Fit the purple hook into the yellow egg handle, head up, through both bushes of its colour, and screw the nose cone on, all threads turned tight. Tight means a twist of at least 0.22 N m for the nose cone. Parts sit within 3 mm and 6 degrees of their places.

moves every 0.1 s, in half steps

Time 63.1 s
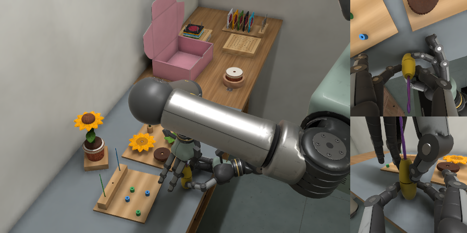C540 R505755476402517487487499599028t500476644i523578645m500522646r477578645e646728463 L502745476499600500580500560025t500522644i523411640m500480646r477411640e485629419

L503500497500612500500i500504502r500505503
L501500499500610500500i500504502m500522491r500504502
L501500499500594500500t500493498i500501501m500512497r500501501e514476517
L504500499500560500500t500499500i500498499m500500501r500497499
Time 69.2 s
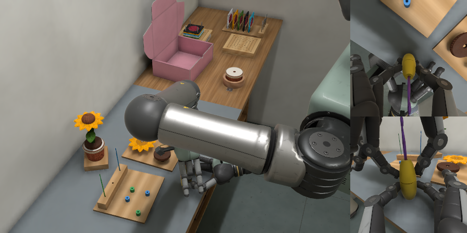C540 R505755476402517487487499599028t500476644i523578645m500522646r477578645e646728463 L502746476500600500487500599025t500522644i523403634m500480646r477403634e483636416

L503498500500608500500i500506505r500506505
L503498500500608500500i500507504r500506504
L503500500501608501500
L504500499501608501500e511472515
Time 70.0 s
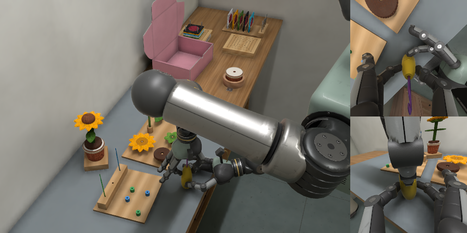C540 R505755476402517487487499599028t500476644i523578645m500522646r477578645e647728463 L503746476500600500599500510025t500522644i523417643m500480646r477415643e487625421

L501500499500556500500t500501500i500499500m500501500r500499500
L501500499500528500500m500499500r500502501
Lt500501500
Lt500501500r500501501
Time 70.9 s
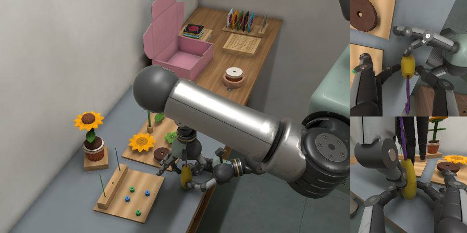C540 R505755476402517487487499599028t500476644i523578645m500522646r477578645e646728463 L503746476500600500599500484035t500527645i523415642m500474647r477413641e488624422

L501498501500456500500i500488491r500489492
Rt500532485i500499500m500455472r500499500 L501500501500416500500i500489492r500488491e493518496
L500498500500394500500t500501500r500490493
Rt500531485 L501498499500390500500i500489491r500493494
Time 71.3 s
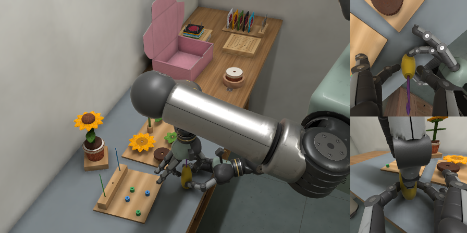C540 R505755476402517487487499599027t500477644i523578645m500521646r477578645e646728463 L503746476500600500593500537035t500527645i523408638m500474647r477402633e486627420

L501498499500390500500i500490492
L500500500500388500500r500497497
L501498501500388500500
L501498501500390500500i500498498m500501500e493520490
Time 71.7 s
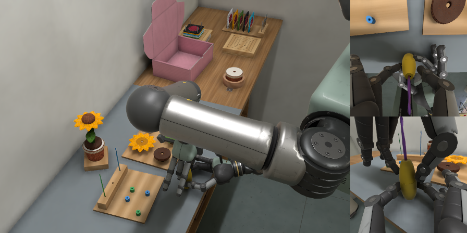C540 R505755476402517487487499599027t500477644i523578645m500521646r477578645e646728463 L503746476500600500536500593036t500528645i523399631m500474647r477401632e484633417

L503498500500388500500t500496500m500504500
L501498499500390500500i500499499m500505500r500497497
L500500500500414500500t500496500m500505500
L500500500500446500500t500496500m500505500
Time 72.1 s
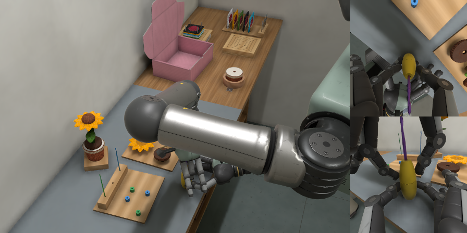C540 R505755476402517487487499599027t500477644i523578645m500521646r477578645e646728463 L502746476500600500461500592029t500525645i523400631m500478647r477401632e482638415

Lt500496500m500501500
L503498500500506500500t500498500m500504499
L503498500500540500500t500486495i500501500m500523490r500498499
L503500500500570500500t500475488i500503503m500540478r500501501
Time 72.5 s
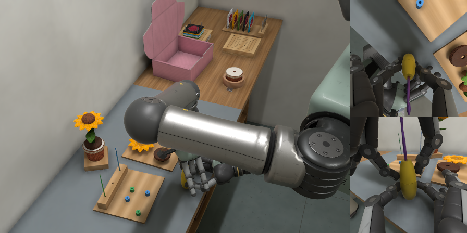C540 R505755476402517487487499599027t500477644i523578645m500521646r477578645e646728463 L502746476500600500464500593026t500523645i523400631m500479647r477401632e482638415

L503500500500588500500t500468484i500506505m500546471r500505504e507478513
L503498500500592500500t500469484i500506505m500544472r500506505
L503498500501592501500i500506505m500544472r500507505
L504498499501590501500i500505504r500506504
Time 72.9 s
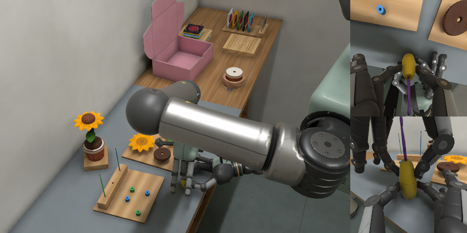C540 R505755476402517487487499599027t500477644i523578645m500521646r477578645e646728463 L502746476500600500530500595023t500521644i523407637m500481646r477406637e483634417

L504498499500584500500i500504503
L503500500500576500500r500506504e508478512
L501500499500566500500r500506504
L503500497500558500500
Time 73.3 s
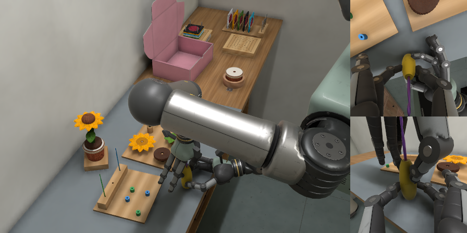C540 R505755476402517487487499599027t500477644i523578645m500521646r477578645e647728463 L502746476500600500577500564023t500521644i523410640m500481646r477413641e485629419

L503500497500550500500
L503500497500542500500
L503500497500532500500
L501500499500524500500
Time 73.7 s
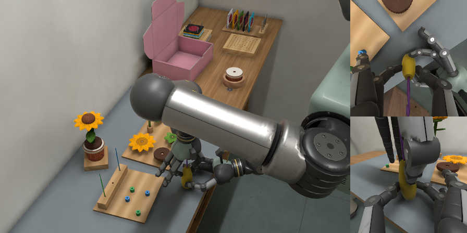C540 R505755476402517488488499599027t500476644i523578645m500521645r477578645e647728463 L503746476500600500593500538023t500521644i523411640m500481646r477416643e486627420

L503500497500516500500
hold
hold
L503500497500508500500
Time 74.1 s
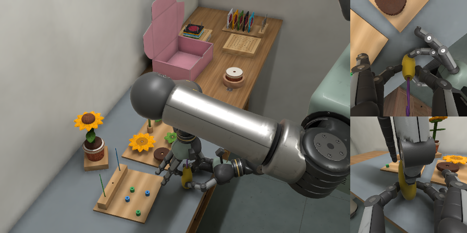C540 R505755476402517488488499599027t500476644i523578645m500521645r477578645e647728462 L503746476500600500595500532023t500521644i523411640m500481646r477416643e486627420

L503500497500516500500
Rm500456474 L503500497500522500500
L502500496500524500500
L502500496500516500500
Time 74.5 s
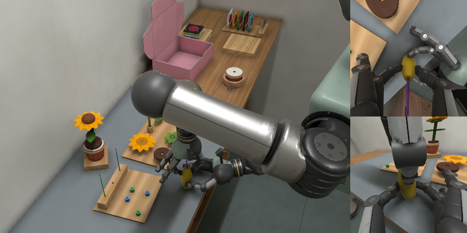C540 R505755476402517488488499599027t500475645i523578645m500520644r477578645e647728462 L502746477500600501598500518022t500521644i523411640m500481645r477416643e486626421

Rt500533484m500458476
hold
hold
L503500497499508499500
L503500497499516499500
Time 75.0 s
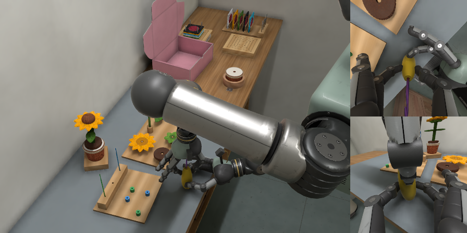C540 R505755476402517488488499599027t500475645i523578645m500520644r477578645e647728462 L502746477500600500599500515022t500521644i523411640m500481645r477416643e487626421

L502500496500522500500
L503500494500524500500
L503500494500518500500
Rt500535483m500459478
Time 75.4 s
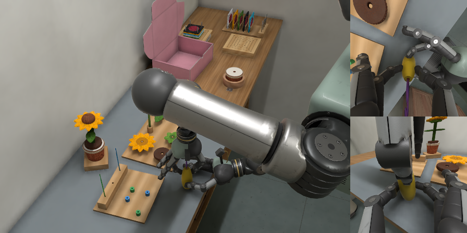C540 R505754476402517489488499599027t500474645i523578645m500519643r477578645e647728462 L503746477500600501600500502022t500521643i523411640m500481645r477416643e487625421

hold
Rm500460479
Lt500477490m500535482r500499499
L502502496499496501500t500492498m500513496r500499500
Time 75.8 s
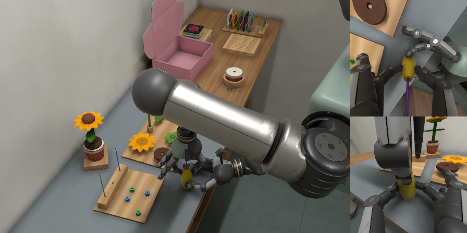C540 R505754476402517489488499599027t500474645i523578645m500519643r477578645e647728462 L503746477500600501600500501022t500521644i523411640m500481645r477416643e487625421

L502502496499490501500t500501500m500500501r500499500
L502500496499486499500m500499500r500501500
L502502496499482499500t500501500
L500500497500488500500m500501499
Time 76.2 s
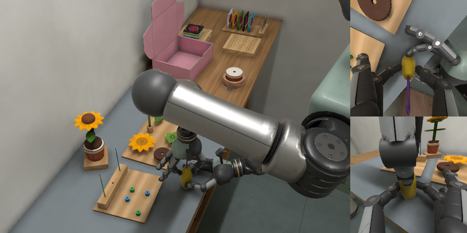C540 R505755476402517488487499599027t500476644i523578645m500521645r477578645e647728463 L503746476500600500599500512027t500523644i523411640m500478646r477418644e487626421

Rt500526489m500466484 L501496499t500502500m500499500
Rt500508498m500487496 L501484499500498500500t500508500i500496497m500493500r500490494
R503500503t500499500m500499499 L501472499t500513500i500491493m500488500r500488493
Rt500498500m500499499 L500452500t500510500r500481487
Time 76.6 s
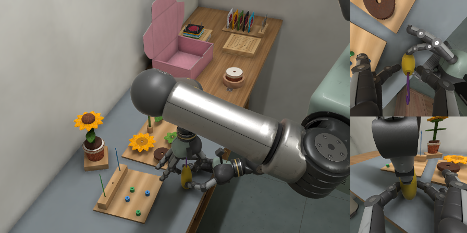C540 R505755476402517487487499599029t500476644i523578645m500523646r477578645e647728463 L503743476500600500599500514038t500529644i523409639m500473646r477415643e487624420

R503500503t500498500m500499499 L501434501i500494495m500494500r500488491
R504500502t500499500m500499499 L503422500t500502501i500496497r500493495e511444479
R506500500t500497500m500502499 L503420497501500501500i500496497r500493494
R508498500t500493500i500508496m500507500r500508496 L500428492507500504500r500493494
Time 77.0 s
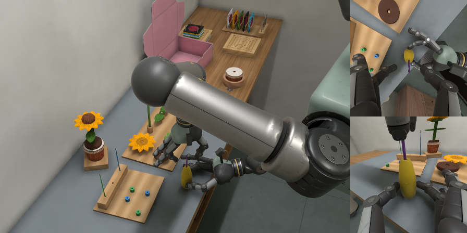C540 R505755476402517487487499599033t500473645i523578645m500523646r477578645e647728463 L503727476499600501599501514050t500534645i523405636m500467646r477402633e489613415

R513496502t500488500i500514492m500512500r500514492 L498438483511500509500i500496496
R523492504t500488500i500514492m500513501r500514492 L492448474518500513500i500496496
R535488505i500513492m500511501r500513492 L491458467523500516500r500496496
R546482506i500510493r500510493 L493464466525500518500i500493493
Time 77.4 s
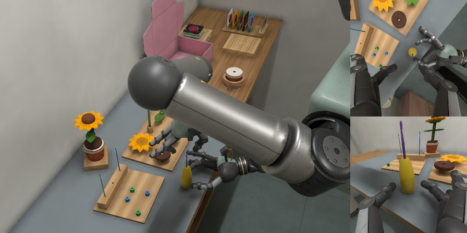C540 R510754477402517487487499599056t500462645i523592637m500536646r477592637e651727463 L501716471490599514599508515050t500534645i523403634m500467646r477400632e488606401

R552474506i500509494r500509494 L493466469525500518500
R556466508i500507495m500501500r500507495 L495474477518500513500
R554464508 L498484486511500509500i500496496
R539472507i500502498r500502498 L500492494i500496496
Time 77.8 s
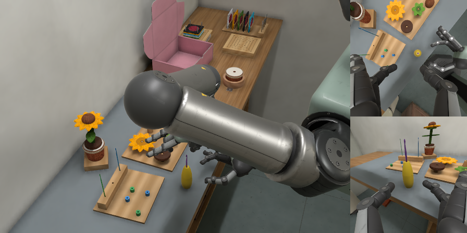C540 R521747479402517487487499599061t500460645i523602630m500539647r477602630e662724462 L499711466480594527597516516050t500534645i523401632m500467646r477400632e488605388

R525482507 L501498499501500501500
R514490503i500502498r500502498 Li500496496
R506496500i500503497r500503497 L503500500
hold
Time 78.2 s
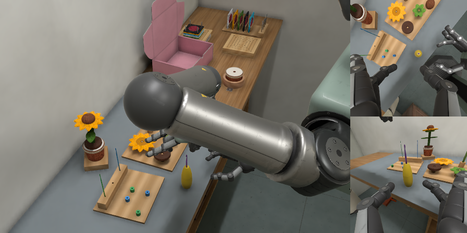C540 R524745480402517487487499599061t500460645i523600631m500539647r477600631e665722462 L499710466480594528597516517050t500534645i523402633m500467646r477400632e488605388

hold
Li500496496
hold
hold
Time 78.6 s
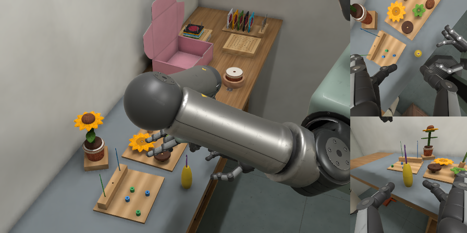C540 R524745480402517487487499599061t500460645i523600631m500539647r477600631e665722462 L499710466480594528597516516050t500534645i523402633m500467646r477400632e488605388

hold
Li500496496
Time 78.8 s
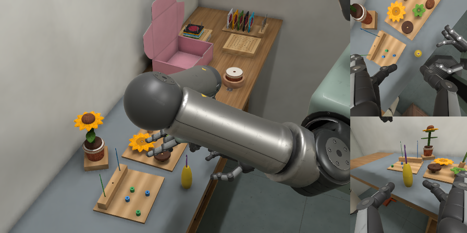C540 R524745480402517487487499599061t500460645i523600631m500539647r477600631e665722462 L499710466480594528597516516050t500534645i523402633m500467646r477400632e488605388

hold
hold
Li500494494
hold
hold
Li500496496
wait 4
Li500496496
hold
hold
hold
Li500496496
hold
hold
hold
Li500496496
hold
hold
hold
Li500496496
done
